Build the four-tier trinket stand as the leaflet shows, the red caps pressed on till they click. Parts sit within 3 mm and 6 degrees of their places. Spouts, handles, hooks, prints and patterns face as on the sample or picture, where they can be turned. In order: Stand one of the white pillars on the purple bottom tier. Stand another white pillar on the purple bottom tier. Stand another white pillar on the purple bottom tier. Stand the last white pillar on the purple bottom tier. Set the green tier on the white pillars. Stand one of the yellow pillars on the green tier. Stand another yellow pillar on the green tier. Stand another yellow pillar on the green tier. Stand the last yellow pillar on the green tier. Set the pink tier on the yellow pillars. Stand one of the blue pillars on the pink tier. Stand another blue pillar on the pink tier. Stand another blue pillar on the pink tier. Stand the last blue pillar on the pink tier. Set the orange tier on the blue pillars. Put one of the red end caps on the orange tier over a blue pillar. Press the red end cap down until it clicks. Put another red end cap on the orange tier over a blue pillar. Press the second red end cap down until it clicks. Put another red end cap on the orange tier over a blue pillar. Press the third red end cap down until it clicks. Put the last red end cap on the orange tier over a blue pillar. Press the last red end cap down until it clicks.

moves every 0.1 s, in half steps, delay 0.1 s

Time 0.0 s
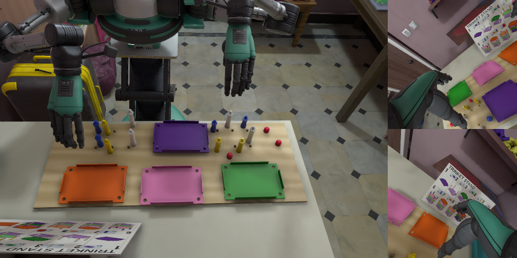C552 R439652366499600501500501400096t515488623i521606624m504606625r487607622l472604602e372638431 L533637399500600501500499600096t515512623i521394624m504394625r487393622l472396602e585635472

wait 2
Li501500500r500511501l500502501
Li502500500m501500500r500542494l502524507
Li502500500m502500500r502563467l506554496
Lr503551448l507561468
Ll504538454
Lr501504479l502511463
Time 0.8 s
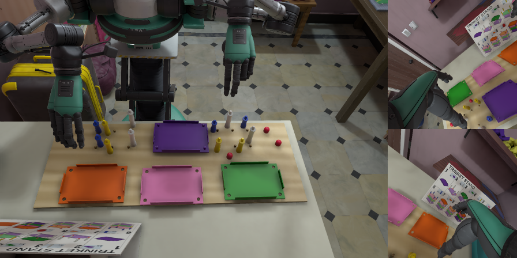C552 R439652366499600501500501400096t515488623i521606624m504606625r487607622l472604602e372638431 L533637399500600501500499600096t515512623i523394624m506394625r489456591l477450598e585635472

Ll500500483
Lr500500495l501500494
hold
Ri501500500r500489501l500498501 Lr500500498
Ri502500500m501500500r500458494l502476507 Lr500500499
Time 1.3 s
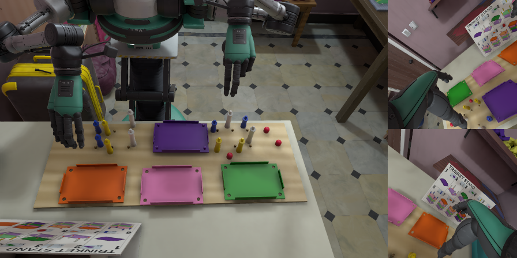C552 R439652366499600501500501400096t515488623i521606624m504606625r487607622l472604602e372638431 L533637399500600501500499600096t515512623i523394624m506394625r490460567l479461560e585635472

Ri502500500m502500500r502437467l506446496
Rm502500500r503449447l507439468
Rr502476456l505461455
Rr501496479l501489465
Rl500501483
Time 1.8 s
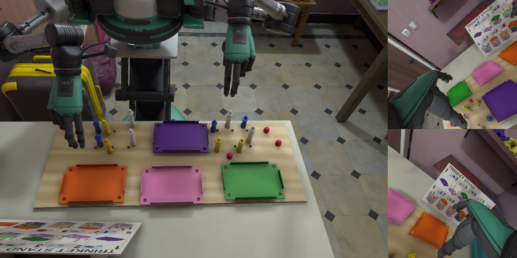C552 R439652366499600501500501400096t515488623i523606624m506606625r490540574l479538577e372638431 L533637399500600501500499600096t515512623i523394624m506394625r490460567l479461559e585635472

Ri501498501r500501495 Li501502501
R506508509500492500500t500506501i501491501m500494500r500501496l501500497 L508510501500502500500t500494501i501509501m500506500
R518522526500482500500t500511501i500486501m500488500 L520524502500506500500t500489501i500514501m500512500
R527534540500472500500t500511501i500488500m500488500 L534544502500510500500t500489501i500512500m500512500
R532540547500466500500t500512500i500490500m500488500 L548560505500512500500t500488500i500510500m500512500
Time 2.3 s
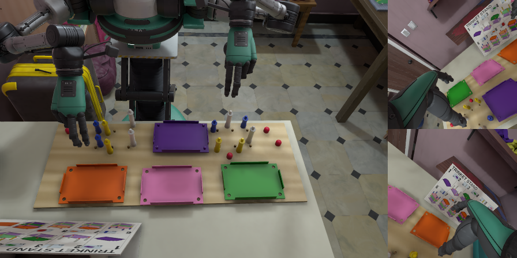C552 R441654369499600501507501400090t515494624i524596626m506600625r490540567l479539560e371639432 L534640399500600501502499600090t515506624i524404626m506400625r490460567l479461559e587635475

R535542551500462500500t500513500i500489500m500488500 L556570504500514500500t500487500i500511500m500512500
R535544551500462500500t500513500i500488500m500488500 L558576503498516500500t500487500i500512500m500512500
R534544549502462500500t500513500i500489500m500488500 L560578503498516500500t500487500i500511500m500512500
R534544549502462500500t500511500i500488500m500488500 L560578505500516500500t500489500i500512500m500512500
R534544549500462500500t500510500i500493500m500488500 L560576503500516500500t500490500i500507500m500512500
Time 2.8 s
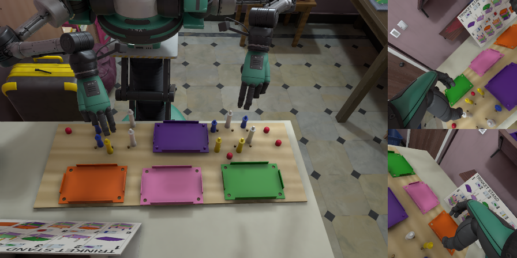C552 R450666382499600501540501408052t515513624i524579626m506581625r490540566l479539560e366646435 L549659400500600501515499599052t515487624i524421626m506419625r490460567l479461559e589629498

R534546549500464500500t500509500i500494500m500495500 L558578503500516500500t500491500i500506500m500505500
R530550544502464500500t500502500i500496500m500495500 L550578503500516500500t500498500i500504500m500505500
R528556538502462498500t500503500 L540580503500516500500t500497500
R520558526500466498500 L526570501500512500500
R510554514500474500500t500508499i500496499m500496499r500500498l500500498 L512552500500508500500t500492499i500504499m500504499r500499498l500499499
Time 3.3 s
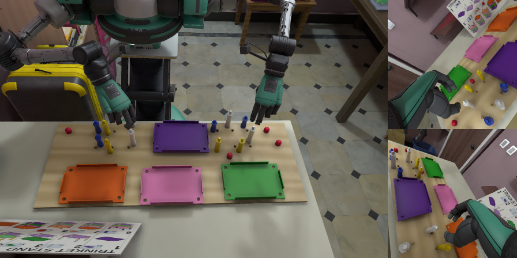C552 R458679394498600501569501428031t515523624i524568626m506570625r490540566l479539560e365653438 L563680401499600501530499595031t515477624i524432626m506431625r490460567l479461559e588625505

R503536507500486500500t500501500i500499500m500499500r500500499l500500499 L504530501t500499500i500501500m500501500r500499499l500499500
Ri500501500 L500512502500502498500i500499500l500500501
Rt500498500r500500501l500500501 Lt500502500r500500501
R500498500500500500500t500499500 Lt500501500
Rm500501500 L500500500
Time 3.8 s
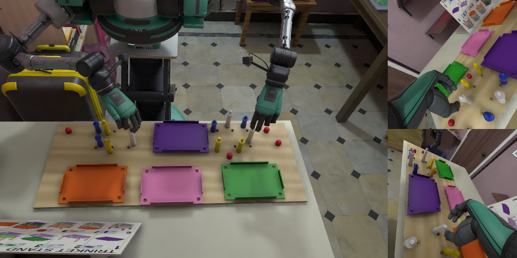C552 R460687396499600500577501437027t515525624i524568625m506568625r490540566l479539559e364656440 L565688402500600501534499594027t515475624i524432625m506433625r490459566l479461560e589626505

hold
L500502500
L498506502
L495516503
L495524505500500502500
L497536506
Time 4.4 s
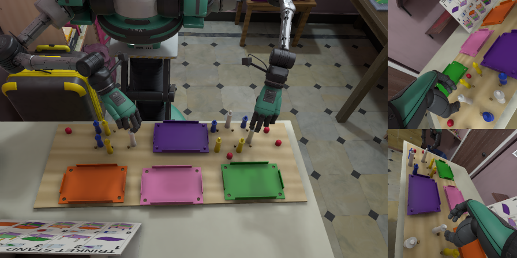C552 R460687396499600500577501437028t515525624i524568625m506569625r490540566l479539560e364656440 L564689402500600501534499594028t515475624i524432625m506432625r490460566l479461560e589626504

L499546504i500501500m500501500
L500548500t500495500i500505500m500505500
L500544498
L500532500i500505500m500505500
Lt500496500i500506500m500505500
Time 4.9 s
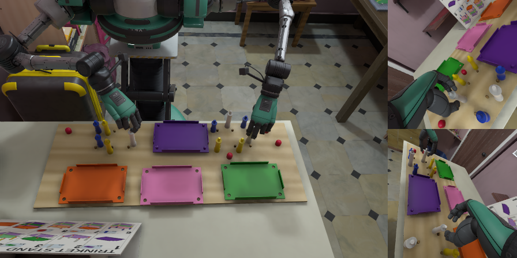C552 R460687396499600500577501437028t515525624i524568625m506569625r490540566l479539560e364656440 L564701402499600501534499594021t515471624i524435626m506436625r490460566l479461560e589627502

Lt500497500i500505500m500505500
Lt500496500i500506500m500505500
Lt500498500i500506500m500505500
Li500502499m500501499
L500488500t501492498i499503498m500503498r500500498l500500499
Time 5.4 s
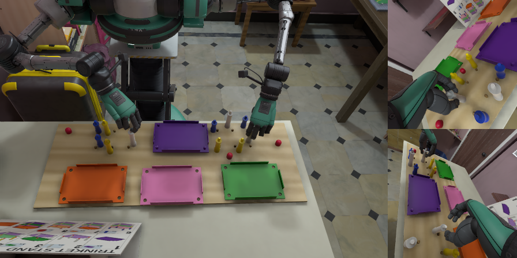C552 R460687396499600500577501437028t515525624i524568625m506569625r490540566l479539560e364656440 L564703402499600501534499594011t515469625i524442626m506442626r490460566l479461560e589627502

L500470500t501485495i498505497m500505497r500500497l500500497e500502512
L489450504500506500500t502482493i498507497m500507496l501500497
L475440512500510500500t502484494i498508497r500500497
L449448521500514500500t501484495i498509497m500509496r500500497l501499497
L419466530500518500500t501485495
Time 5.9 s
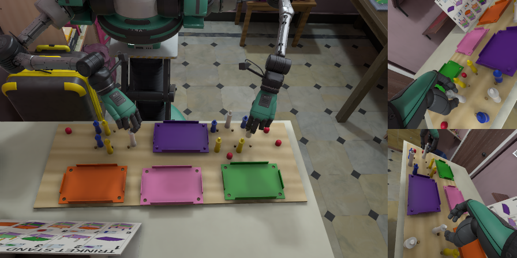C552 R460687396499600500577501437028t515525624i524568625m506569625r490540566l479539560e364656440 L561693403499600501537499593009t515466624i524442625m506442625r490460563l479461557e589627505

L400480522500520500500r500500497l500500498
L396488503500518500500r500500497l500500498
L399494475500518502500
L408498448502518502500r500499497l500499498
L425508435502518502500
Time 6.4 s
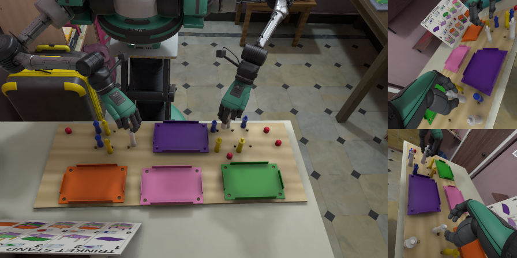C552 R460687396499600500577501437028t515525624i524568625m506569625r490540566l479539560e364656440 L536688406499600501553500585009t515466624i523442625m507443625r491460559l479460553e589630499

L441522436500516500500
L460532452498512500500r499499499l500499499
L480534476498508500500
L495526493
L500512500500502502500i499509497r500499499
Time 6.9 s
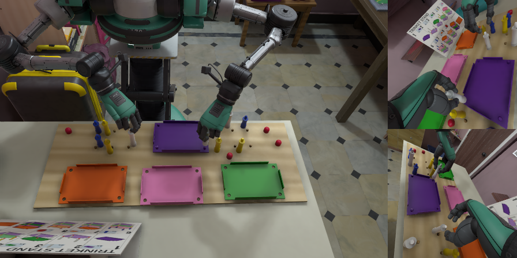C552 R460687396499600500577501437028t515525624i524568625m506569625r490540566l479539560e364656439 L523694392499600502563499578009t515466624i523442625m507443625r490458557l478459552e587643478

hold
L500498500498500500500
R498500500
hold
hold
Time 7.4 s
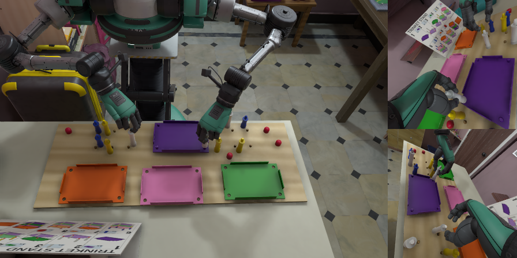C552 R460687396499600500577501437028t515525624i524568625m506569625r490540566l479539560e364656440 L522695392499600501564500577009t515466624i524443625m507443625r490458556l478459551e587644478

L502502500
L502504498498500500500
L502506498496500499500
L500510500
L500510502
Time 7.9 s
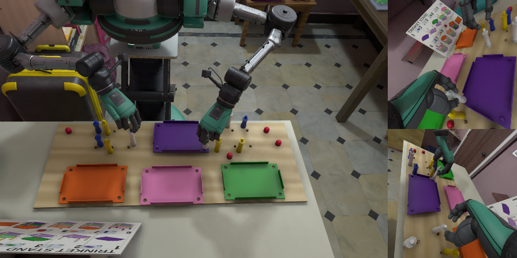C552 R460687396499600500577501437028t515525624i524568625m506569625r490540566l479539560e364656440 L523696391499600499564501577009t515466624i524443625m507443625r490458556l478459551e587644479

L500510500
L500510500
L500512502t502484495i498508497r500499500
L500516502
L502520500
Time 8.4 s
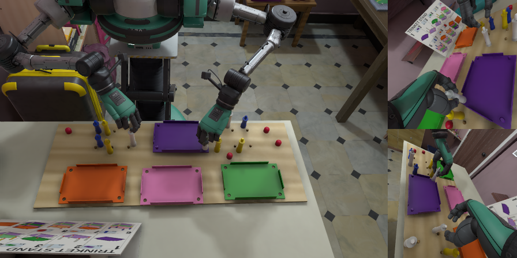C552 R460687396499600500577501437028t515525624i524568625m506569625r490540566l479539560e364656440 L523698391499600498564502577008t515466624i524443625m507443625r490457556l478459551e587644479

L502524500
L502526502
L502528502
L502526502
L503526505
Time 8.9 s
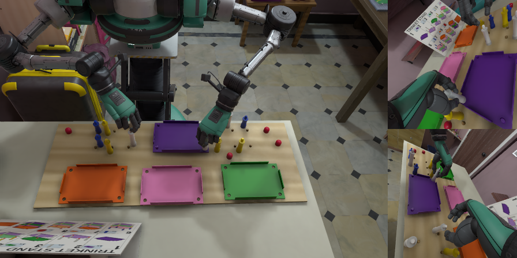C552 R459687396499600500577501437028t515525624i524568625m506569625r490540566l479539560e364656440 L523700391499600498564502577008t516466624i524444625m507443625r490457556l478459551e587645479

L504524503
hold
L502520502
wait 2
L502516502
L502508502
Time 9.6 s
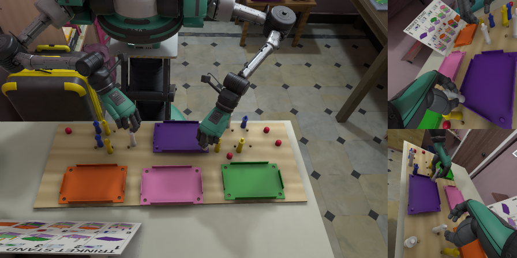C552 R459687396499600500577501437028t515525624i524568625m506569625r490540566l479539560e364656440 L523702391499600498564502577008t516466624i524444625m507443625r490457556l478459551e587645479

L502500502
L502500502
hold
hold
hold
hold
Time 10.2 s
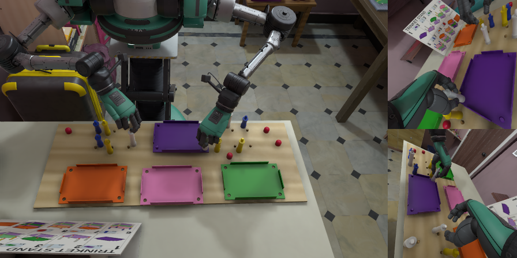C552 R460687396499600500577501437028t515525624i524568625m506569625r490540566l479539560e364656440 L523701392499600499564502577008t516466624i524444625m507443625r490457556l478459551e587645479

Lt502482494m499510496
L500506502t503480493i498508497m499510495
L500510502m499511495
L500512502500500498500i497509497
L500516502
L502520502500500498500
L502524502
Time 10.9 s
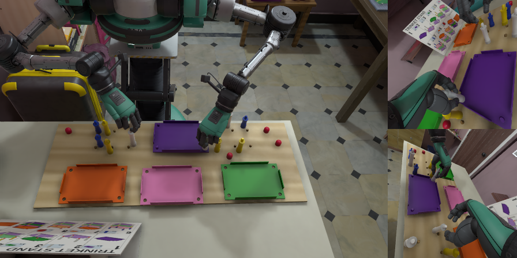C552 R460687396499600500577501437028t515525624i524568625m506569625r490540566l479539560e364656440 L523702392500600498564502577008t516466624i524444625m506443625r490457556l478459551e587645479

L502528502
L501530504502500498500t501480493i498510496m500510496
L503534505
L503534505502500498500
L503534505
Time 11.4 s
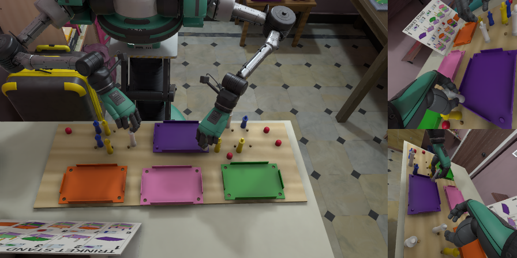C552 R459687396499600500577501437028t515525624i524568625m506569625r490540566l479539560e364656440 L523703392501600496564502577008t516466624i524444625m506443625r490457556l478459551e587645479

L503532505502500498500
L504532503
L504528503
hold
hold
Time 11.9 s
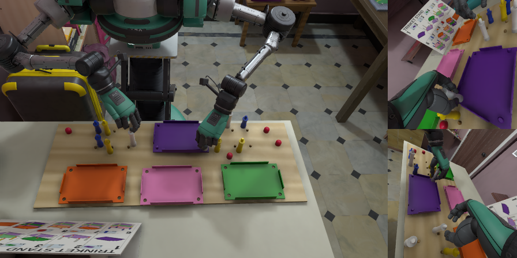C552 R459687396499600500577501437028t515525624i524568625m506569625r490540566l479539560e364656440 L523705392501600496564503577007t516466624i524444625m506443625r490457556l478459551e587646479

R501514496 L504512503t501490497i499505499m500505498
R500526498 L504502503t501500500i500501500m500501500
R500538498 L502500502t500501500i500499500m500499500
R500542500498500500500t500502500i500497500m500497500 L502502502t500502500i500499499m500499500
R500542502t500505500i500495500m500495500 Lt499502500i499498500m500498500
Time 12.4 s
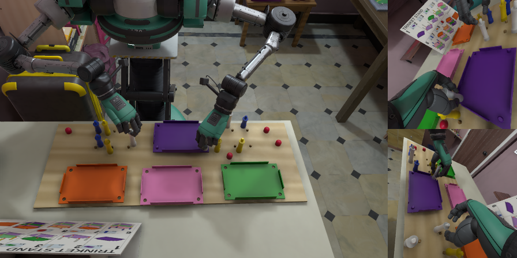C552 R459693395499600500577501437028t515525624i524568625m506568625r490540566l479539560e363658441 L523705392501600497564501577011t516467624i525442625m506441625r490457556l478459551e587646479

R502534502i500495500m500495500 L502498502t500503500i499498500m500498500
R500520500t500504500i500494500m500495500 L500480500t499507500i500491500m500491499r500502503l500501501
Rt500504500i500495500m500495500 L500460500t499505500i500490500m500491500r500503504l500502505
R500500500i500494500m500495500 L500448500t499504500i500493500m500494500r500502507
Rt500504500i500494500m500495500 L500442500l500501503
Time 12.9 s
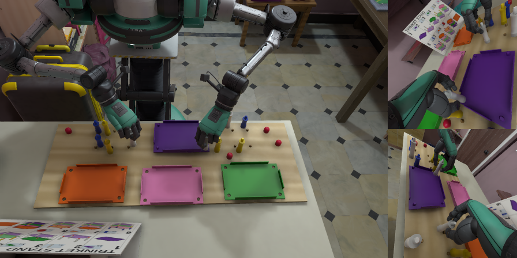C552 R459699396499600500577501437014t515531624i524560626m506561625r490540566l479539560e363661442 L523700392502600497564501577026t515474624i524433625m506432625r490459559l478460554e587644480

Rt500499500i500499500m500495500 L500440500r500500504l501500502
R500498500m500494500 L502442502
R500482500500498500500t501507498i499495498m500498498r500500499l500500499 L513444517502500502500r500500502l501500502
R502464500t501514496i499492498m500497497r500500497l500500497 L528450536r500500502l500500502
R513446498500494500500t500511497i499495498m500499498l501500497 L547466555502500500500
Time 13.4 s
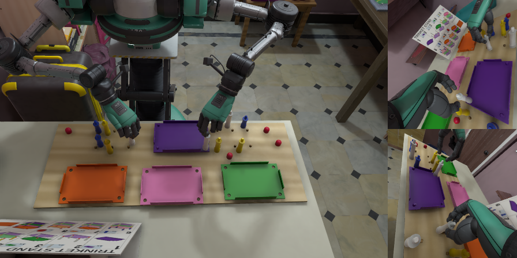C552 R459696395499600500578501437011t515531624i524557625m506556625r490540566l478539559e363660442 L525684394501600498564501577028t515475624i524432625m506431625r490460565l479461558e588641481

R529438495500490500500t501511497i499494498m500497498r500500497 L558484570504500501500l500500502
R557448486500486500500t501511497i498493498m500496498r500500497l501501498 L565494575e497440601
R581472478500484500500t502512497i498493498m500495498l501501498 L565500575504502503500e489452602
R584500477500486500500t502513496i498492497r500500497l500500498 L557514567
R569522480500488500500t502515496i498491497m500494498r500500497l500500498 L547528555504500501500
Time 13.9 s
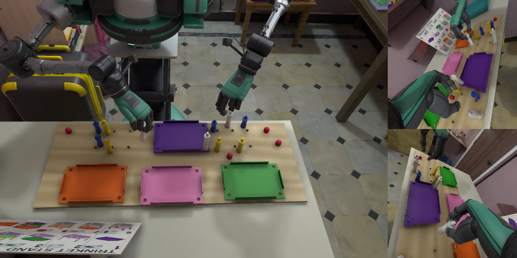C552 R473685392499600500584501446009t515533624i524557626m506557625r490540561l479540555e373656433 L541681413500600499564501577028t515475624i524432625m506431625r490460566l479461560e589626506

R539532489500492500500t502516495m499493497l500500498 L528536534
R515534495498494500500t502517495i498490497r500501497l500501498 L512538514
R502522498t502514495i498491496m499494497l500501498 L501524504
Rt502511497i498492497m500496498 L500508500
Rr499501499l500501499
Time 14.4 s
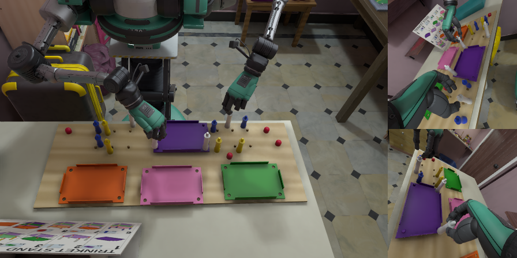C552 R481692390498600499588501452008t515533624i524557626m505556625r490541557l479541552e382658430 L546689419499600501564500577028t515475624i524432625m506431625r490460566l479461560e586622514

Rl500501499
R500502500500500498500t502513496m500495498r500502499
R502502498504500491500t502515496i498491497
R502504498507500485500t502515495
R502508500505500487500
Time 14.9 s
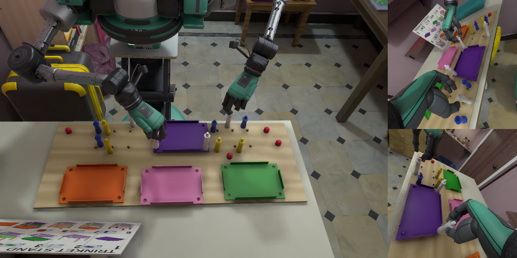C552 R481692390503600501587498452009t515534624i524557626m506557625r490542556l478542551e382659431 L546689419499600501564500577028t515475624i524432625m506431625r490460566l479461560e586622514

R500510500i498490496
R500510500
R500510500
R500512500
R498516502m500494497r499501500
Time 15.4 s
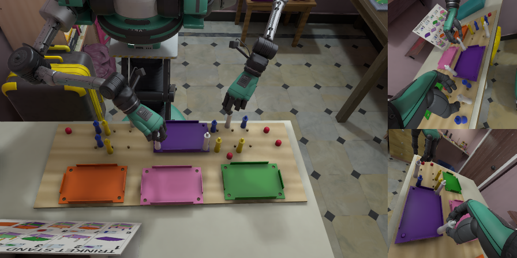C552 R482694390507600502587495452008t515534624i524557626m506557625r490543556l478542551e380661432 L546689419499600501564500577028t515475624i524432625m506431625r490460566l479461560e586622514

R498518502t502516495i497489496
R498522500t502518494i497488496m500493497
R498526500t502520493i497487495m500492496
R498528502
R496532501
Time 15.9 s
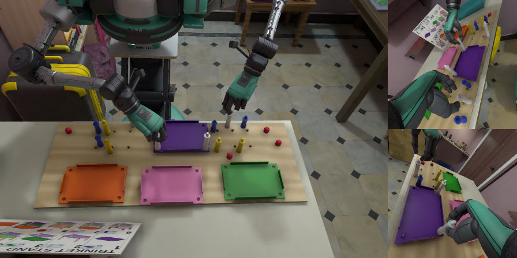C552 R482695390508600502587494452008t515534624i524557626m506557625r490543556l478542551e380662433 L546689420499600501564500577028t515475624i524432625m506431625r490460566l479461560e586622514

R496534501i497488496m499491496
R498528500
R496530499
R496528499
R496526499
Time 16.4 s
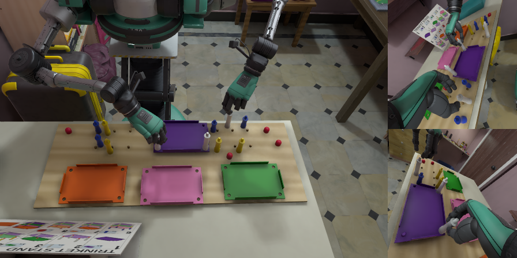C552 R482698390508600501587493452007t514535623i525557626m505557624r490543556l478542551e380663433 L546689420499600501564500577028t515475624i524432625m506431625r490460566l479461560e586622514

hold
R498524502
Re503514505
hold
hold
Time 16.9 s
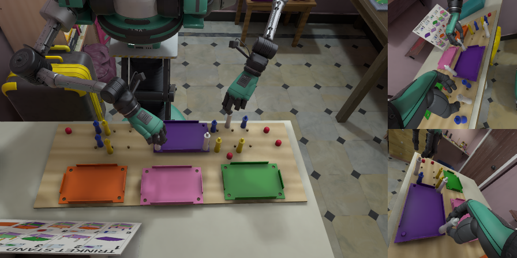C552 R482698390508600502587493452007t514535623i525557626m505557624r490543556l478542551e380664433 L546689420499600501564500577028t515475624i524432625m506431625r490460566l479461560e586622514

R498510502
R498502502
R498500502
hold
hold
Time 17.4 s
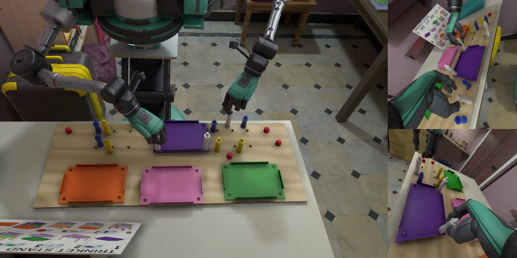C552 R481698390507600502587495452007t514536623i525558626m505557625r490543556l478542551e380664433 L546689419499600501564500577028t515475624i524432625m506431625r490460566l479461560e586622514

hold
Rt502514495i498490496m500493497
R500500500t501505499i499497499m500497499
Rt500499500i500501500m500501500
Rt500499500i499501500m500502500
Rt500498500i500502500m500502500
R500498500t500498500i500502500m500503500
R500488500500500502500t500494500i500506499m500506500r500499501l500499501
R502476500499500506500t501502501i499497499m501502501r500497510l501497509
R502470500497500506500t501504501i499496499m501501501
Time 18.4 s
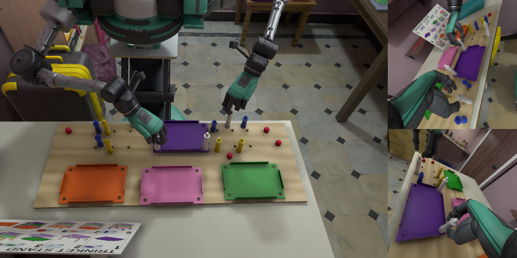C552 R481697390507600502587495451015t514531624i525562626m505561625r490543556l478542551e380663433 L546689419499600501564500577028t515475624i524432625m506431625r490460566l479461560e586622514

R502470502497500506500i499498499m501501500
R502470502499498506500t501502499i499498499m500499499
R502468500499498506500t501508497i499494498m500496498r500500499l500500499
R502470500497500506500t502514495i498490497m500492497r500500497l501500497
R502474500497500504500t502519494i498488497m500491497
